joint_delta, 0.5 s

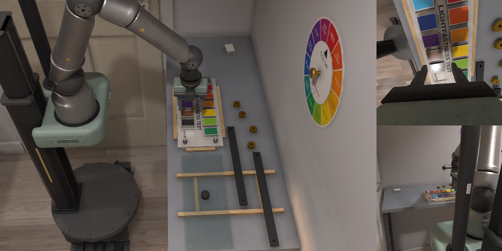R joints 38 20 37 121 -17 43 -76, 452 -48 74, 1 0 -100, 100 -9 0, 61. Torso joints 457. Base. Camera 406 -1027 1103, 3 66 -75, 100 -4 0

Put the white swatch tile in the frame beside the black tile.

R265568439374497559898500 B500500500
